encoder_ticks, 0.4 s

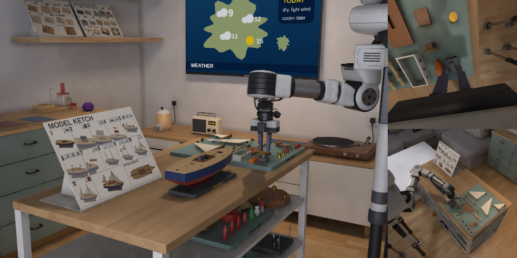R joints -52 98 99 126 89 78 14, 620 -67 78, 0 0 -100, -100 -4 0, 22. Torso joints 631. Base. Camera -153 1639 521, 54 -82 -19, -84 -55 0
1455,3163,3177,3486,3058,2935,2208,22,631,0,0,2048

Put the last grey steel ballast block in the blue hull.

1459,3146,3209,3489,3098,2915,2196,22,631,0,0,2048
